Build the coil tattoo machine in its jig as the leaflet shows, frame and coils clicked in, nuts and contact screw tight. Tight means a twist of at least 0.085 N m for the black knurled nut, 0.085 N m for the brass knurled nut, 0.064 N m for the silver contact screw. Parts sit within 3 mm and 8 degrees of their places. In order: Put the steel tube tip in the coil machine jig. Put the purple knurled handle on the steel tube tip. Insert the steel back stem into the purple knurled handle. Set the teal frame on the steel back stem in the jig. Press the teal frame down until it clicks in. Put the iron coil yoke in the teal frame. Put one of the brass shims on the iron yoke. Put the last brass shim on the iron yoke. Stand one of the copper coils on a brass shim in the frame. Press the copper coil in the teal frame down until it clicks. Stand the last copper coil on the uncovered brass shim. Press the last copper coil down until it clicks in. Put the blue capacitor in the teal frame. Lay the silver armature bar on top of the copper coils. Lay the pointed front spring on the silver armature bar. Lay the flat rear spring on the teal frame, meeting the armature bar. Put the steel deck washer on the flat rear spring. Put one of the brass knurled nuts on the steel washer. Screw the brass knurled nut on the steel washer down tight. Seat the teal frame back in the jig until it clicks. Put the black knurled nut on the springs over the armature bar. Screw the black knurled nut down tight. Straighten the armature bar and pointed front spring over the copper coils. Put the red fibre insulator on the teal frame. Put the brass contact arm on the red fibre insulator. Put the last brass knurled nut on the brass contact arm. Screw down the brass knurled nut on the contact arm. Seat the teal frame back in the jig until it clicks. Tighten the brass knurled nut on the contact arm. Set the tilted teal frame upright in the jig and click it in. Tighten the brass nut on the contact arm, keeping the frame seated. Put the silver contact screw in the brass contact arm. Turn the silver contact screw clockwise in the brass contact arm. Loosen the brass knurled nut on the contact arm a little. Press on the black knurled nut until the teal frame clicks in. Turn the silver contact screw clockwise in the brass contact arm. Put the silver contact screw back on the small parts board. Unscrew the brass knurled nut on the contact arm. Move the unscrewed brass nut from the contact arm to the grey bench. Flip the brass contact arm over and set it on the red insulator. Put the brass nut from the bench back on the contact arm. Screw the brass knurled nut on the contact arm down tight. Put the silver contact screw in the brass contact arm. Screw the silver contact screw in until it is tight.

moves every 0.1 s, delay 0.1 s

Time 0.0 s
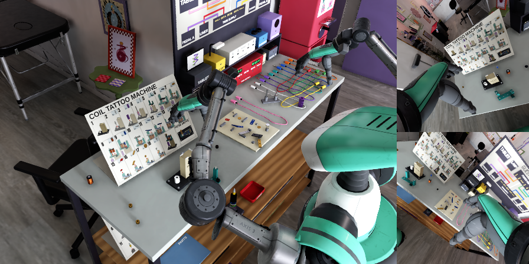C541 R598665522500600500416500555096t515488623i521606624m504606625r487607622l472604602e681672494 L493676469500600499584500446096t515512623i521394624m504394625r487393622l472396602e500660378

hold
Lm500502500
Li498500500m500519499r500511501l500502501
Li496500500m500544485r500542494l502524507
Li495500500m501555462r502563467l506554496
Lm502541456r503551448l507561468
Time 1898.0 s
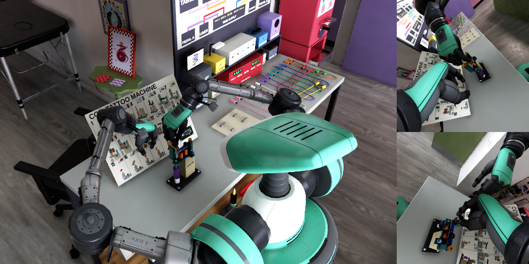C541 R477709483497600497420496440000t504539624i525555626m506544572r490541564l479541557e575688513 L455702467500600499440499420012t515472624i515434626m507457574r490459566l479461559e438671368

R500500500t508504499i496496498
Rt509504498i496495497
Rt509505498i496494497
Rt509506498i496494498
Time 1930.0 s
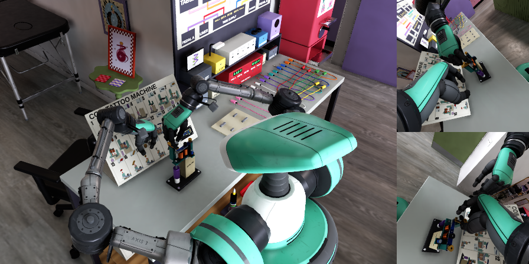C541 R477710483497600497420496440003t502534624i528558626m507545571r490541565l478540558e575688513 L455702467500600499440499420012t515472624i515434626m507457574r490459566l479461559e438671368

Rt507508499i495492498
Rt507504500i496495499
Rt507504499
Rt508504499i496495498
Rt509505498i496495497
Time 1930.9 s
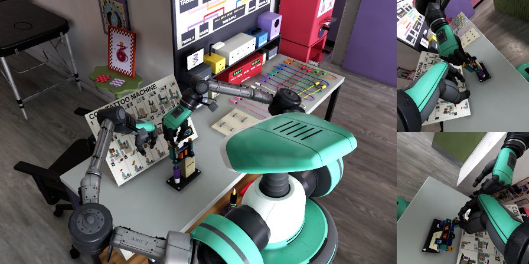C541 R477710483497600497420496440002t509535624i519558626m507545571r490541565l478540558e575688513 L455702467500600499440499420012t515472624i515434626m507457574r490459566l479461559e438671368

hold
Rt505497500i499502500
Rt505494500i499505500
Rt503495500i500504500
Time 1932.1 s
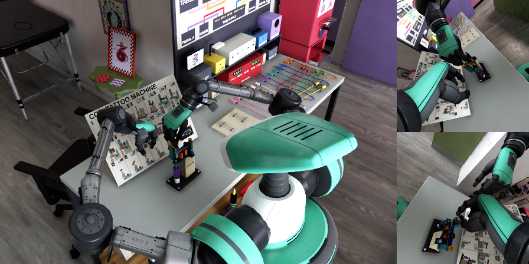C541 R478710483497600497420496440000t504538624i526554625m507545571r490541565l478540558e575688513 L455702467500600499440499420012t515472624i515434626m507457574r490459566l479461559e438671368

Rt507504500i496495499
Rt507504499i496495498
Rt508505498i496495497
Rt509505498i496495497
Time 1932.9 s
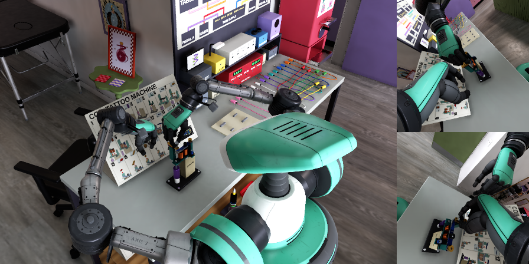C541 R477710483497600497420496440002t510535624i518559626m507545571r490541565l478540558e575688513 L455702467500600499440499420012t515472624i515434626m507457574r490459566l479461559e438671368

Rt506498500i499501499
Rt505495500i498504499
Rt504494500i499504499
Rt497497500i502503500
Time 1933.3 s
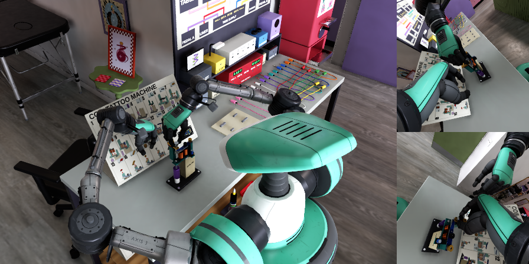C541 R477710483497600497420496440007t516531624i515562626m507545571r490541565l478540558e575688513 L455702467500600499440499420012t515472624i515434626m507457574r490459566l479461559e438671368

Rt491500500i508500500
Rt487504500i511496500
Rt489506500i510494500
Rt496507500i505493500
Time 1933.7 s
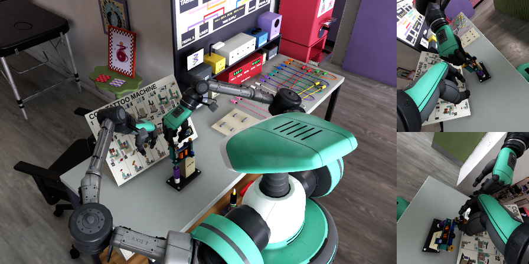C541 R477710483497600497420496440007t505531624i525561626m507545571r490541565l478540558e575688513 L455702467500600499440499420012t515472624i515434626m507457574r490459566l479461559e438671368

Rt503508499i499492499
Rt507509499i495491498
Rt508506499
hold
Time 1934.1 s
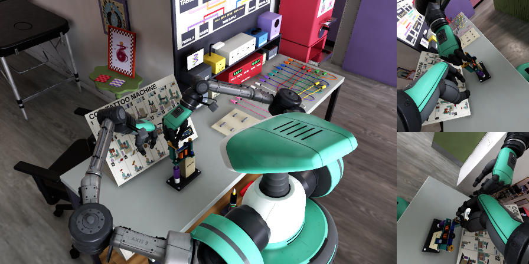C541 R478710483497600497420496440000t505538624i526554625m507545571r490541565l478540558e575688513 L455702467500600499440499420012t515472624i515434626m507457574r490459566l479461559e438671368

Rt507504499i496495498
Rt508504499
Ri495495498
Rt509506498i496495497
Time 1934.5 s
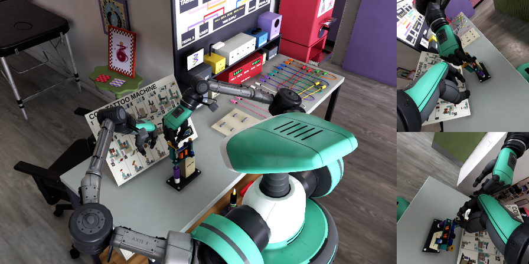C541 R478710483497600497420496440000t508535624i522556626m507545571r490541565l478540558e575688513 L455702467500600499440499420012t515472624i515434626m507457574r490459566l479461559e438671368

Rt509506498i495494497
Rt509507497i496493497
Rt509507498
Rt506499500i499500500
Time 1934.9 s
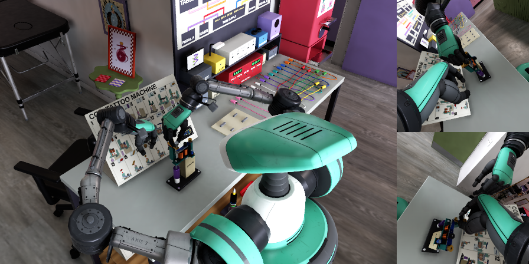C541 R477710483497600497420496440002t511534624i516559626m507545571r490541565l478540558e575688513 L455702467500600499440499420012t515472624i515434626m507457574r490459566l479461559e438671368

Rt505496500i499503500
Rt505494500i500505500
Rt500496500i501503500
Rt493499500i506501500
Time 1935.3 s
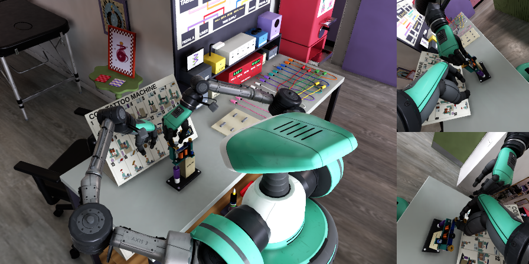C541 R478710483497600497420496440009t516530624i515562626m507545571r490541565l478540558e575688513 L455702467500600499440499420012t515472624i515434626m507457574r490459566l479461559e438671368

Rt488503500i510497500
Rt487506500i511495500
Rt493507500i507494499
Rt500508500i501493499
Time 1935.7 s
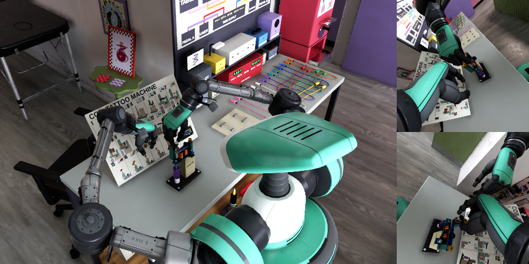C541 R478710483497600497420496440003t502533624i528559626m507545571r490541565l478540558e575688513 L455702467500600499440499420012t515472624i515434626m507457574r490459566l479461559e438671368

Rt506509499i496491498
Rt508508499i495491498
Rt507504500i496495499
Rt507504499
Rt507504499i496495498
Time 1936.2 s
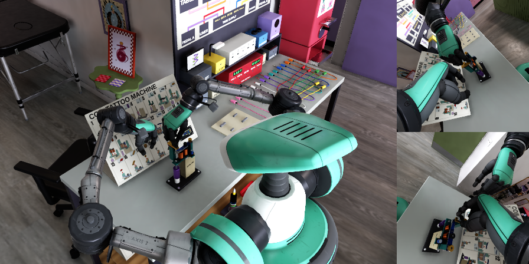C541 R478710483497600497420496440000t505538624i525555626m507545571r490541565l478540558e575688513 L455702467500600499440499420012t515472624i515434626m507457574r490459566l479461559e438671368

Rt508505498i496495497
Rt508505498i495495497
Rt509506498i495494497
Rt509506498
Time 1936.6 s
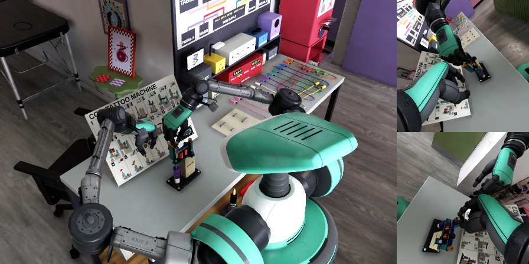C541 R478710483497600497420496440001t508535624i521557626m507545571r490541565l478540558e575688513 L455702467500600499440499420012t515472624i515434626m507457574r490459566l479461559e438671368

Rt509507498
Rt508507498i499492498
Rt505497500i498502500
Rt505494500i499505500
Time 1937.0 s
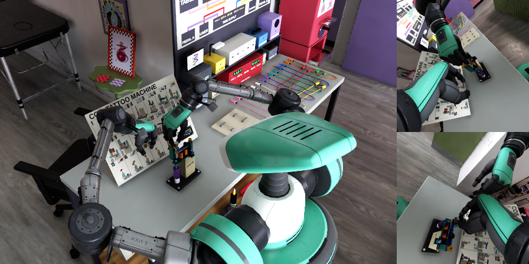C541 R477710483497600497420496440002t511534624i516559626m507545571r490541565l478540558e575688513 L455702467500600499440499420012t515472624i515434626m507457574r490459566l479461559e438671368

Rt504495500
Rt497497500i504502500
Rt490501500i509499500
Rt487505500i511495500
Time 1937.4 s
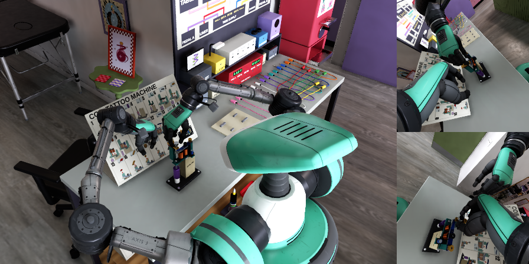C541 R478710483497600497420496440010t515529624i516563626m507545571r490541565l478540558e575688513 L455702467500600499440499420012t515472624i515434626m507457574r490459566l479461559e438671368

Rt490507500i509494500
Rt497507500i503493499
Rt504508499i498492498
Rt507509499i495491498
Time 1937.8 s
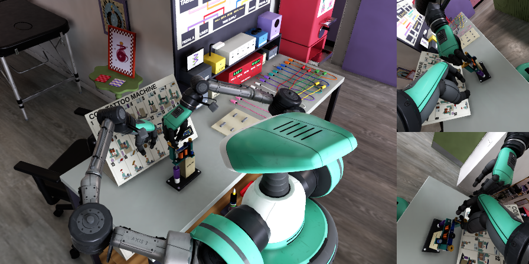C541 R478710483497600497420496440001t502535624i528557626m507545571r490541565l478540558e575688513 L455702467500600499440499420012t515472624i515434626m507457574r490459566l479461559e438671368

Rt508505500i496494499
Ri496495499
Rt507504499i496495498
Rt507505498i496495497
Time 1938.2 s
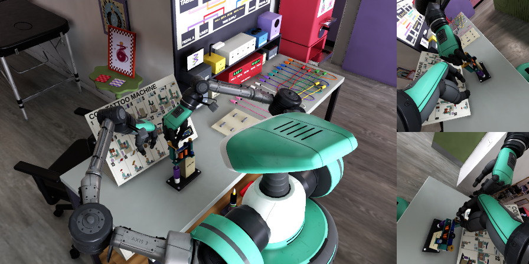C541 R478710483497600497420496440000t506537624i525555626m507545571r490541565l478540558e575688513 L455702467500600499440499420012t515472624i515434626m507457574r490459566l479461559e438671368

Rt508505498i496495497
Rt509506498i496495497
Rt509506498i495494498
Rt509507498
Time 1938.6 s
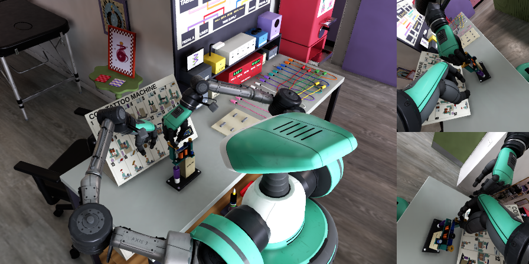C541 R477710483497600497420496440001t509535624i521558626m507545571r490541565l478540558e575688513 L455702467500600499440499420012t515472624i515434626m507457574r490459566l479461559e438671368

Rt509507498
Rt505498500i499500500
Rt505495500i499503499
Rt504494500i499504499
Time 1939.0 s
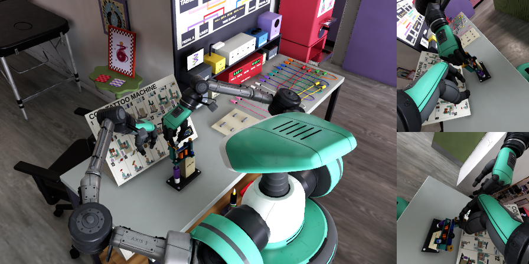C541 R477710484497600497420496440003t512534624i516560626m507545571r490541565l478540558e575688513 L455702467500600499440499420012t515472624i515434626m507457574r490459566l479461559e438671368

Rt499497500i502503500
R500500500t492499500i507501500
Rt488504500i511497500
Rt488506500i511494500
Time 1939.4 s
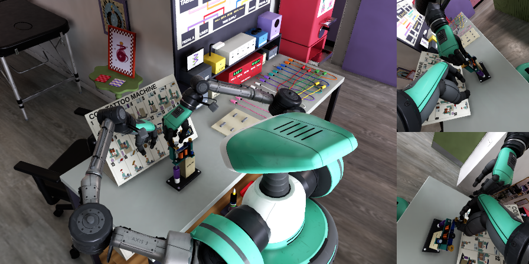C541 R478710483497600497420496440010t513529624i518563626m507545571r490541565l478540558e575688513 L455702467500600499440499420012t515472624i515434626m507457574r490459566l479461559e438671368

Rt494507500i505494500
Rt501508500i499492499
Rt506509499i495491498
Rt507508499i495491498
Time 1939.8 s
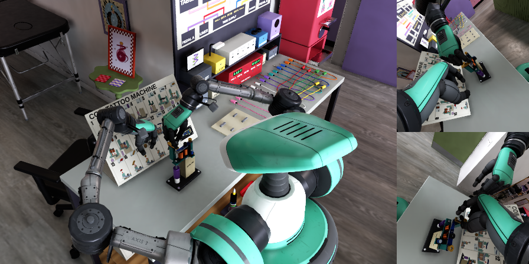C541 R477710483497600497420496440000t504537624i527555626m507545571r490541565l478540558e575688513 L455702467500600499440499420012t515472624i515434626m507457574r490459566l479461559e438671368

Rt508504499i497495498
Ri497495498
Rt508504499i496495498
Rt509505499
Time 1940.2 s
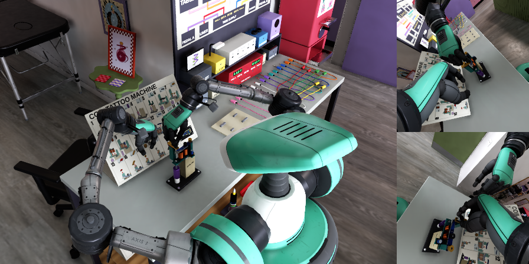C541 R477710483497600497420496440000t506537624i524556626m507545571r490541565l478540558e575688513 L455702467500600499440499420012t515472624i515434626m507457574r490459566l479461559e438671368

Rt509505498i496494497
Rt509506498i496494497
Rt509507498i496493497
Rt509507498
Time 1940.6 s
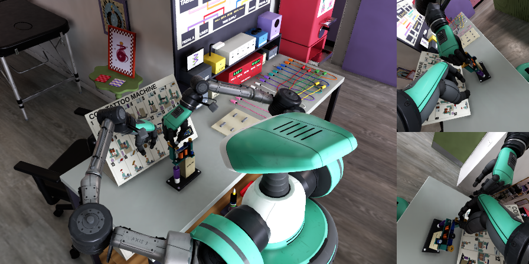C541 R477710483497600497420496440002t509535624i519559626m507545571r490541565l478540558e575688513 L455702467500600499440499420012t515472624i515434626m507457574r490459566l479461559e438671368

hold
Rt506497500i499502500
Rt505494500i499505500
Rt503495500
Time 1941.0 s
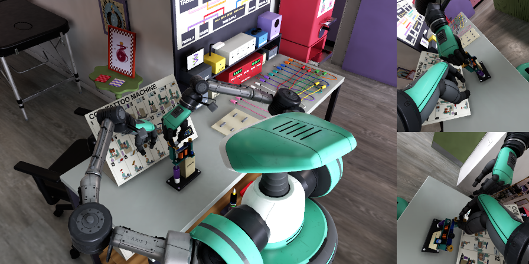C541 R477710483497600497420496440007t516531624i516561626m507545571r490541565l478540558e575688513 L455702467500600499440499420012t515472624i515434626m507457574r490459566l479461559e438671368

Rt495498500i504502500
Rt489502500i509498500
Rt487505500i512495500
Rt491507500i508494500
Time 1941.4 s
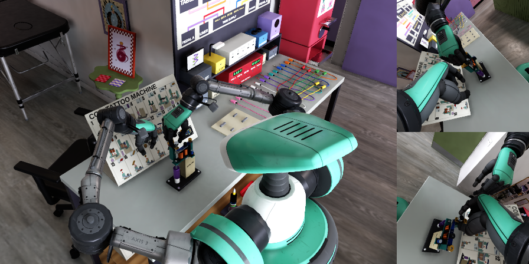C541 R477710483497600497420496440007t506531624i525561626m507545571r490541565l478540558e575688513 L455702467500600499440499420012t515472624i515434626m507457574r490459566l479461559e438671368

Rt498507500i502493499
Rt505509499i497491498
Rt508509499i495491498
Rt508505499i496494498
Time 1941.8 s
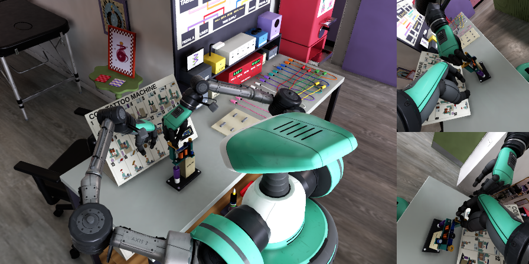C541 R478710483497600497420496440000t504538624i526554625m507545571r490541565l478540558e575688513 L455702467500600499440499420012t515472624i515434626m507457574r490459566l479461559e438671368

Ri496495498
hold
Rt508505499i496495498
Rt509505498i496495497
Rt509505498i495494497
